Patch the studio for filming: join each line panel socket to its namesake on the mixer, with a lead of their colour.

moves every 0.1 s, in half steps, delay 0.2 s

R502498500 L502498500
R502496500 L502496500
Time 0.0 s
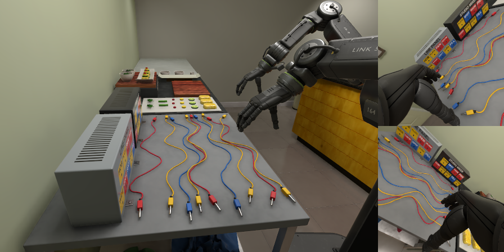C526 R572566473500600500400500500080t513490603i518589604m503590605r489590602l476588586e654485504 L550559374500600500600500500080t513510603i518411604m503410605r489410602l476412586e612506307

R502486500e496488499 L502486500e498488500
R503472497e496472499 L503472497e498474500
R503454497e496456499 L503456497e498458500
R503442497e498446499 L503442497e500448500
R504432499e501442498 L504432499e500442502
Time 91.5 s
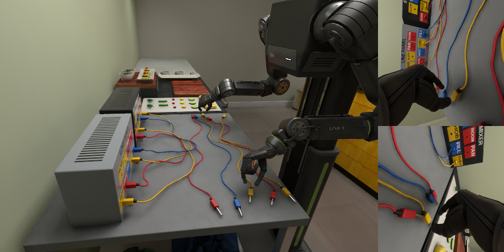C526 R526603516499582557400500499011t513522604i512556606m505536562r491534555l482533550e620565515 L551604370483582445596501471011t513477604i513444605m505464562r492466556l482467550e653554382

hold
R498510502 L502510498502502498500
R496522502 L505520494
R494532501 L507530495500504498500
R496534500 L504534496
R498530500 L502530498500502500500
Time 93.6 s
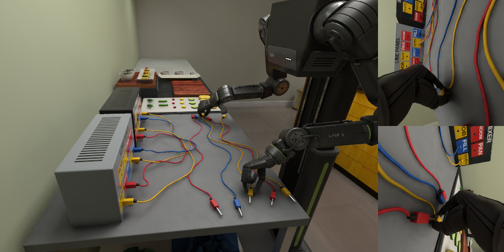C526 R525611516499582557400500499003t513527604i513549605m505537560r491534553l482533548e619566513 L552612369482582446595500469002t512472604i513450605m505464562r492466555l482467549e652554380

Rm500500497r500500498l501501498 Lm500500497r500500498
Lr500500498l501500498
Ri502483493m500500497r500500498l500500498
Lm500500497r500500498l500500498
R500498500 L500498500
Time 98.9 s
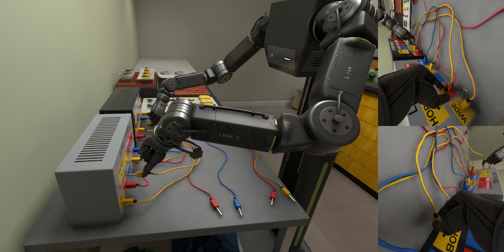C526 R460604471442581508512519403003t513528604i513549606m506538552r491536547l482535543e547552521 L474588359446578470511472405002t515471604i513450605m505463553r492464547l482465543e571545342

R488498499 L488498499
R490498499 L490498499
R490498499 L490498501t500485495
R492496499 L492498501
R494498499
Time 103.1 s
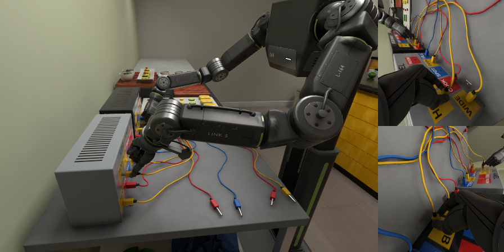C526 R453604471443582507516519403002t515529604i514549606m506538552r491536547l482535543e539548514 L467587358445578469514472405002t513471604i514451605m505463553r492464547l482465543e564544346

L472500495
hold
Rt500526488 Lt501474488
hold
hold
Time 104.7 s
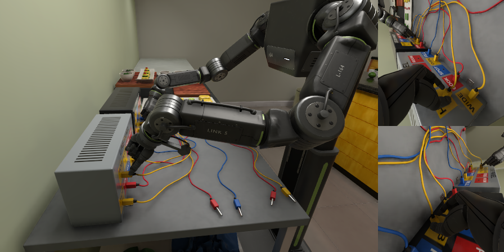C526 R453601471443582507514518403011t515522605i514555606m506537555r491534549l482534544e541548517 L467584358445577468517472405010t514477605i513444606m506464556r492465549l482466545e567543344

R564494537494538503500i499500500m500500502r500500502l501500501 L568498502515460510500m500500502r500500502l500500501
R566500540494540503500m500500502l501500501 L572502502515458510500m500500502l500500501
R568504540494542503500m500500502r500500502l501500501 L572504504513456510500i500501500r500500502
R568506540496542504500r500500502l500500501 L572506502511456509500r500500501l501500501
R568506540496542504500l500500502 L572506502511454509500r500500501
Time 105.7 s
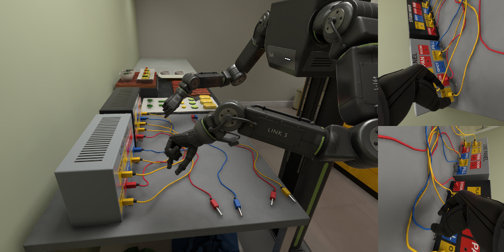C526 R479599486449580530463511408011t513522605i513556605m506536562r492534555l482533550e571559534 L495584358458578453568492427011t513477605i513444606m506464562r492466555l482467549e599554341

R568508542496544504500e591526476 L576536500504450502500
R566508542496542504500e592524468 L578538501504450502500
R566508542496542504500e591520464 L576538501504450502500
R566508542496544504500 L576540500504450502500
R568508542496544504500 L576540500504450500500
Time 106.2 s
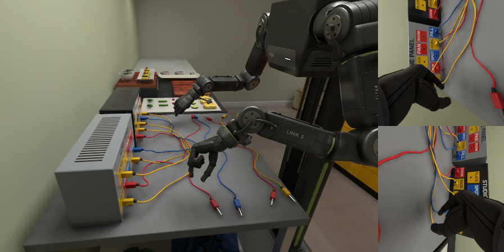C526 R493601495458581542436506423011t513522605i513556605m506536562r492534555l482533550e590564531 L511590358474579444589498455011t513477605i513444606m506464562r492466556l482467550e615563355

R568508542496544504500 L576540502504452500500
R566508542498542504500 L576540502504452500500
R562508539498540504500 L574538502504452500500e547502570
R557508534498538504500 L568536500504456500500e538494538
R545506527498530502500 L554528500502464500500e529492513
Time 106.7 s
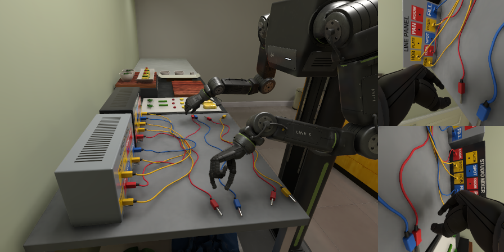C526 R507603504470582549416502446011t513522605i513556605m506536562r492534555l482533550e608566523 L527598358493580441599500488011t513477605i513444606m506464562r492466556l482467550e627567374

R532504520498522502500 L538522500502474500500e520494504
R519502510 L522512500e510496501
R508500505500506500500 Le504498500
L504502500500498500500
hold
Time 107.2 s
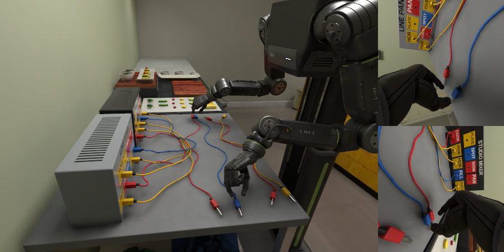C526 R516604510479582553407499464011t513522605i513556605m506536562r492534555l482533550e618566516 L539604358506582443599501512011t513477605i513444606m506464562r492466556l482467550e633566379

hold
hold
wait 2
R500500498 L498500500
hold
hold
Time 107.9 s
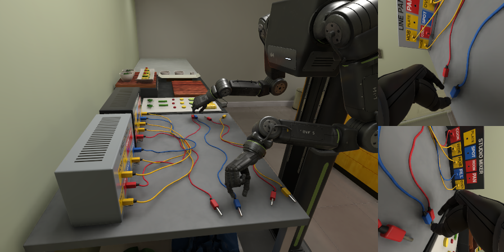C526 R516604510480582553406500465011t513522605i513556605m506536562r492534555l482533550e618566515 L539604358507582443599501513011t513477605i513444606m506464562r492466556l482467550e633566379

hold
R500500500
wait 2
R496500516t499503499i500498499
R492500531t500511497i501491497m500500499r500500499l500500499 L500502500
R488500551t500504499i501497499m499500500r500499500l501500500 L500504500500502500500
R485502565t501511497i502490498m500500498r500500499l500500499 L500504500500504500500
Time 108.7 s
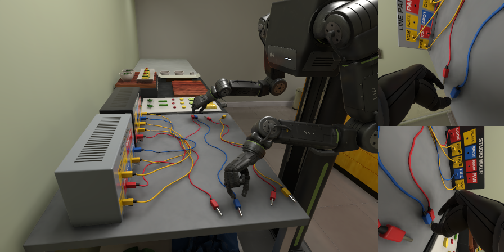C526 R515604511480582553406500465009t513523604i513555605m506536562r492534555l482533550e618566515 L539604358507582443599501513011t513477605i513444606m506464562r492466556l482467550e633566379

R484504569500502500500t502516494i503485495m500500497r500500498l501500498 L500506500
R485506563t502519492i503481492 L500508500500504500500
R489516543t499490503i498509503m500500502r500500501l500500501 L500510500500504498500
R495524524 L502512500500504498500
R499532508502500500500i498510503 L502512500502504498500
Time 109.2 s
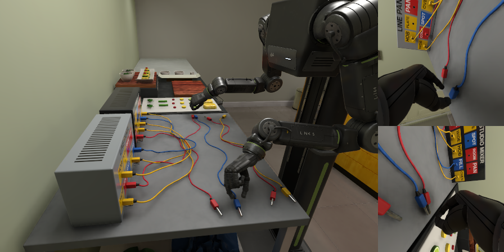C526 R512605523480582553406500466000t513536601i515544602m505536559r492534553l482533548e615564524 L538606358506582443599501511011t513477605i513444606m506464562r492466556l482467550e633565378

R502530500i499505501r500500501 L502510500
R503524492 L500510500
R502514486 L500508500
R502506480 L500508500
R505500474 L500508500
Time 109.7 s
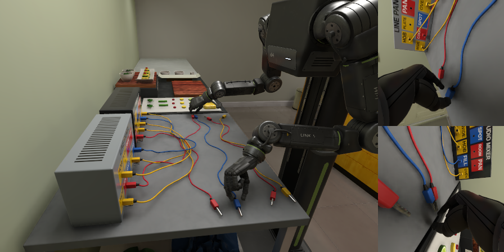C526 R512611525480582554406500466008t513525604i513554605m505536562r492534555l482533550e614564523 L539608358505582443600500509011t513477605i513444606m506464562r492466556l482467550e633565377

R506498468 L502510498
R506498466 L502508498
R506498464 L502508500
R508500465 L500506500
R510500465 L500506500
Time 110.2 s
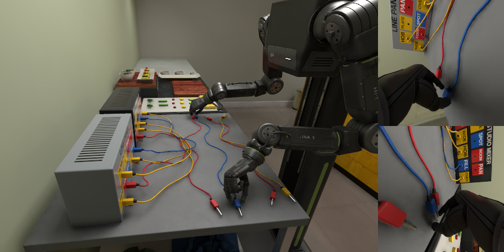C526 R513611519480582554406500466008t513524604i513554605m505536562r492534555l482533550e615565519 L539610358506582443600500509011t513477605i513444606m506464562r492466556l482467550e633565377

R510500465 L500504500
R510500467e506504487
R509500473e502502496 L502502500
R506500483
hold
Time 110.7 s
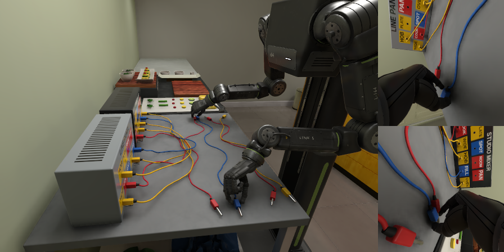C526 R514611512480582554406500466008t513524604i513554605m505536562r492534555l482533550e616566514 L538611358505582443600500509011t513477605i513444606m506464562r492466556l482467550e633565378

L500500500
hold
L500500500
hold
R502498496
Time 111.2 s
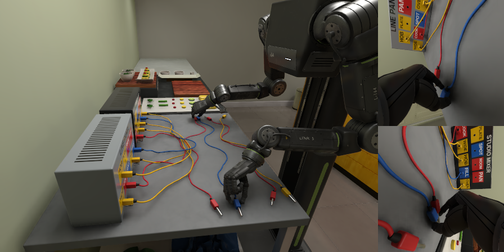C526 R515611510480582554406500466008t513524604i513554605m505536562r492534555l482533550e617566514 L538611358505582443600500509011t513477605i513444606m506464562r492466556l482467550e633566378

R507498491500496500500
R512500483498494500500
R516500480498492500500
R517500478498492500500
R517500478500492498500
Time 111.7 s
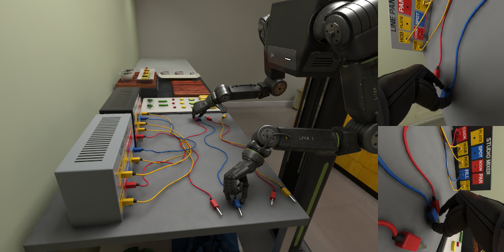C526 R516611509479582553407500464008t513524604i513554605m505536562r492534555l482533550e617566514 L538611358505582443600500509011t513477605i513444606m506464562r492466556l482467550e633566378

R512500483500492498500
hold
hold
hold
Rt500505500i500495500 Lt500495500i501506500
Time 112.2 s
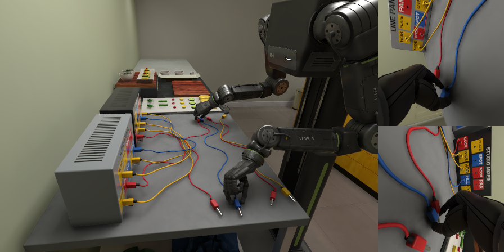C526 R518611505477582552409501459008t513524604i513554605m505536562r492534555l482533550e619565515 L539611358505582443600500509011t513477605i513444606m506464562r492466556l482467550e633566378

hold
Rt500501500i500499500 L500502500t500495500i501506500
Rt501505498i501495498m500500499 Lt500495500i501506500
Rt501510496i502489496m500500498r500500498l500500498 Lt500497499i500504499
Rt502516494i503484494m500500497l501500498 Lt501491497i501510496m500500498r500500498l500500498
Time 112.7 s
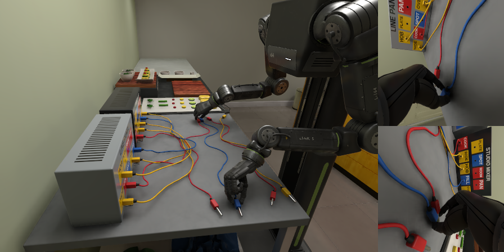C526 R518611505477582552409501459007t512525605i513553606m505536562r492534555l482533550e619565515 L538611358505582443600500509004t513473605i513449606m506464562r492466556l482467550e633566378

R500500498m500500497r500500497 Lt502485494i502515493m500500497l501500498
Rm500500497l501501498 Lt502483494i503516493r500500497
Rm500500497r500500498l501500498 Lt502483494m500500497l501499498
Rt501513496r500500498l500500498 Lm500500497r500500498
Rm500500497r500500498l500500498 Lr500500498l500500498
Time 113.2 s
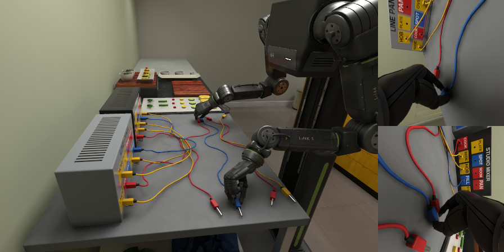C526 R518611505477582552409500459003t513528603i514551605m505537559r492534552l483533547e619565515 L538611358505582443600500509002t513472604i514451605m506464560r492466553l483467548e633566378

Rr500500498l500500498 Lm500500497r500500498l500500498
Rt502513496m500500497r500500498
Rr500500498l500501498 Lm500500497r500500498l500500498
Rm500501498r500501498
hold
Rm500501499l500501499 Lm500499499r500499498l500499499
Rr500501499
hold
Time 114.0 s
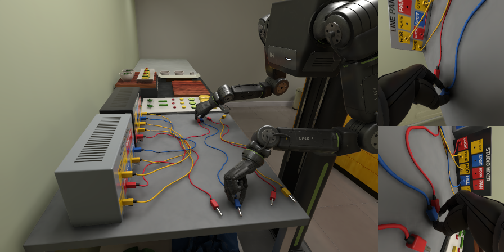C526 R518611505477582552409500459003t513528604i514551605m506538553r492535548l482535543e619565515 L538611358505582443600500509002t513472604i515451605m506463554r492466549l482466544e633566378

hold
Rr499501499
Lt503484494m500499499r499499499l500499499
hold
Rt503513496
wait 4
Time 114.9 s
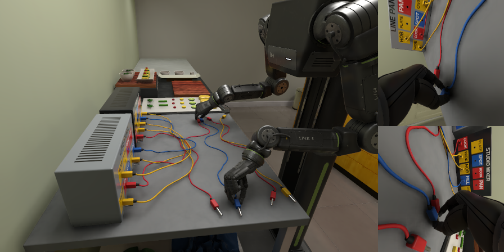C526 R518611505477582552409500459003t513528604i514551605m506538553r491536547l482535543e619565515 L538611358505582443600500509003t513472604i515451605m506462552r491465547l482465543e633566378

hold
hold
hold
hold
hold
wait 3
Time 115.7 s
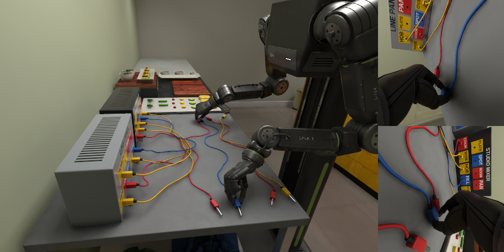C526 R518611505477582552409500459003t514528604i514551605m506538553r491536547l482535543e619565515 L538611358505582443600500509003t513472604i515451605m506462552r491465547l482465543e633566378

hold
hold
hold
Lt504484494r500499500
hold
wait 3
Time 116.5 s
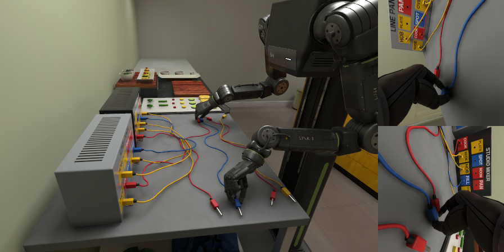C526 R518611505477582552409500459003t514528604i514551605m506538553r491536547l482535543e619565515 L538611358505582443600500509003t514472604i515451605m506462552r491464547l482465543e633566378

hold
hold
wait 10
R500498500 L502492500500502500500
R500492500 L500484500498504500500
R500482502500496500500 L500468502498510500500
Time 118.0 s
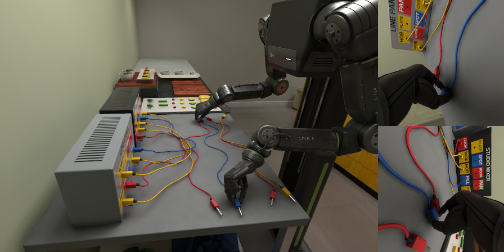C526 R518611505477582552409500459003t514528604i514551605m506538553r491536547l482535543e619565515 L538611358505582443600500509003t514472604i515451605m506462552r491464547l482465543e633566378

R500472500502492500500t501514495 L496454504498518498500
R496462498502486500500t500509497 L485446508498528498500
R491456491502480498500t499500500i499501501m500501498r500501499l500501499 L470442513496536496500
R480454484504474496500t498494502i498507503m500499509r500498508l501498507 L451442521497542494500
R469454474504470496500t499498502i499503503m500499510r500498509 L437444527497546492500t500484494
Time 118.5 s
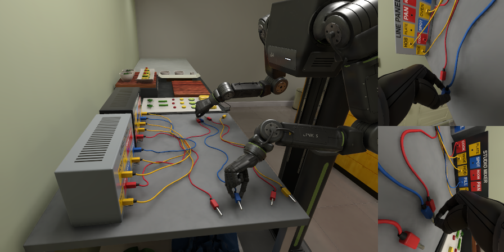C526 R518607505475582552410501456000t514535602i515543602m506538553r491536547l482535543e619565518 L538605358501582442600499500003t515472604i515451605m506462552r491464547l482465543e634564373

R457456467504468496500 L430446530497548490500
R450460460505466494500t499502501i500496501 L426448532497548492500
R446460458505466494500t500504500i501494499l500500501 L426446532497548492500
R444462458505466494500t500504500 L424446532499546492500
R446462458505466494500t500504499i501494498 L424446532499546492500
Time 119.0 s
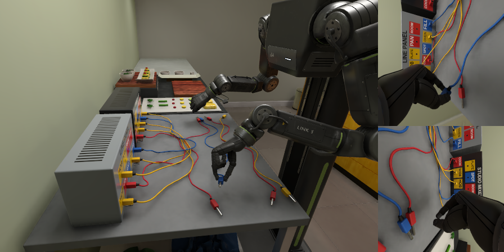C526 R511598499467581548421505438000t513532604i514547606m506537562r491534555l482533550e609564527 L525593364487580442595493469003t515472604i515451605m506462552r491464547l482465543e623563359

R444462458505466494500t500504498m500500498r500500498l500500498 L424450532499548492500
R446462458505466494500i500495498m500500497 L424458532497548494500
R445464456505466494500r500500497 L424468534498548496500
R445468456504466496500m500500497l500500498 L422480534498548498500
R444474458504466496500i501496499r500500498 L420488533498548498500
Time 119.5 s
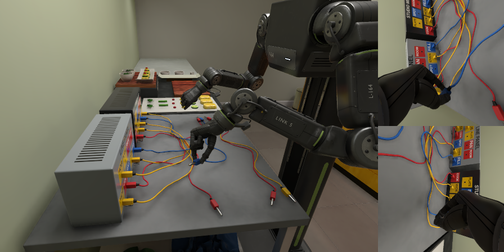C526 R499590490459581543439511422000t512534604i514543605m506537561r491534554l482533549e590564531 L509583370473580447578486440003t515472604i515450605m506462552r491464547l482465543e603560349

R445482456502466498500r500501498l500501498 L420494533500548500500
R445488456500466500500 L420498533500548500500t499484495
R443494455498466500500 L420498533500548500500
R443496455498464502500l501500500 L420500531500546502500
R443498455498464502500 L426508528500542502500
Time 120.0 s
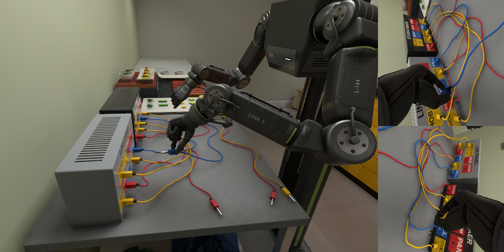C526 R487586480452581534460514410000t512534604i514543605m506537558r491535551l482534546e573561531 L491581378458580457553484417003t515472604i515451605m506462552r491464547l482465543e586556346

R443498455498466502500 L437522523500538502500
R442498457498466502500 L454540515500530500500
R444498458500466500500 L469556507500524500500
R446500464500466500500 L480566500498518500500t502484494
R449502468500466500500 L484570498498516500500
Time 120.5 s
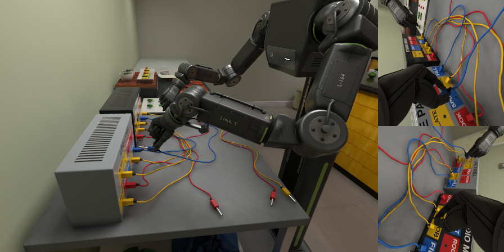C526 R474586470445581521483514402000t512534604i514543605m506537558r491535551l482534546e559557527 L476584383448580471527483405003t513472604i515451605m506462552r491464547l482465543e573552349

R454504479500470500500 L486570498498514498500
R463506486500474500500 L488566499500514498500
R474506495502480500500 L492554499500512500500
R484504496500486500500 L494538499
Rt500503499 L498520500
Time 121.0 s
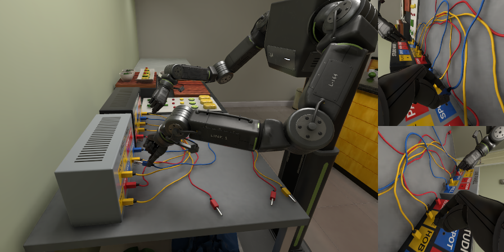C526 R463586464442581508506514401000t512534604i514543605m506537558r491535551l482534546e548552522 L472599383445580477515482403003t513472604i515451605m506462552r491464547l482465543e569552353

Ri500497499
hold
hold
Lt503484494
Rt501503499
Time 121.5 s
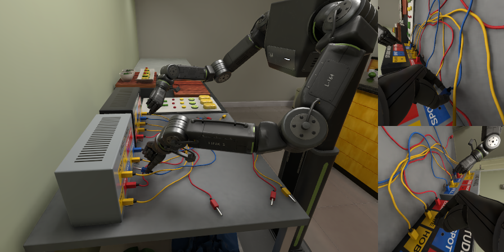C526 R461587463441581505512514402000t512534604i514543605m506537558r491535551l482534546e545551521 L471604383444580478512482402003t513472604i515451605m506462552r491464547l482465543e568553354

L504498500
R504498502
hold
hold
hold
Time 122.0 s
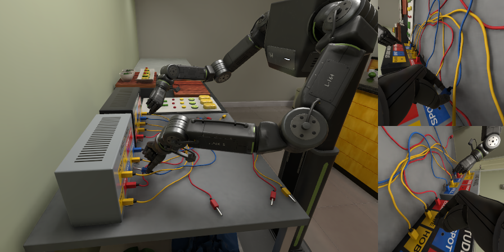C526 R461587463441581505512514402000t513534604i514543605m506537558r491535551l482534546e545551521 L471604383444580478512482402003t514472604i515451605m506462552r491464547l482465543e568553354

R506492501
R512484501t500499500i500501500m500500501r500500501l500500501
R523474507500504500500t500493500i499508500m500500503r500500502l500499502
R535468512500508500500t500489500i499513500m500500504r500501503l500499503
R550472522498518502500t500490500i499512500r500500502e539514529
R559480529498528502500i499508500r500500502
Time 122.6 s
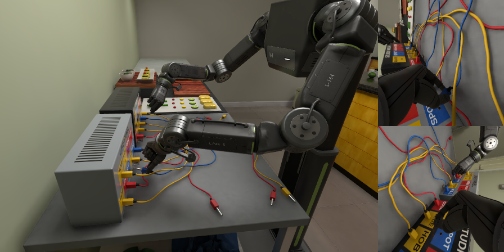C526 R463584464441581505511514402000t512531604i514546605m506537560r491535552l482533547e546551522 L471604383444580478512482402003t514472604i515451605m506462552r491464547l482465543e568553354

R568492536496536502500l500500501
R572502540496540504500
R574510542496542504500r500499501
R574516544496544504500
R576522545496546502500
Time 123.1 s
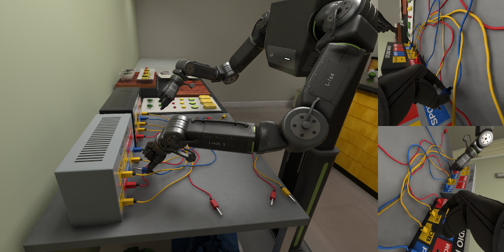C526 R476582471442580516489512401012t512522604i513557605m506537562r491535555l482533550e558555530 L471604383444580478512482402003t514472604i515451605m506462552r491464547l482465543e568552354

R575528547496546502500e598532505
R575532547496546504500
R575536547496546504500
R577538547496546504500
R577538547496546504500
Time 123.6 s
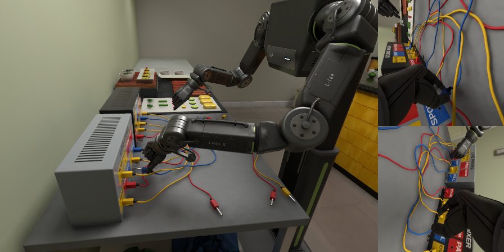C526 R491587481449580531458508410012t512522604i513557605m506537562r492534555l482533550e577561533 L471604383444580478512482402003t514472604i515451605m506462552r491464547l482465543e568553354

R577538547496546502500
R576540545496546502500
R576540545496548502500
R575540547496548504500
R574538544498544504500
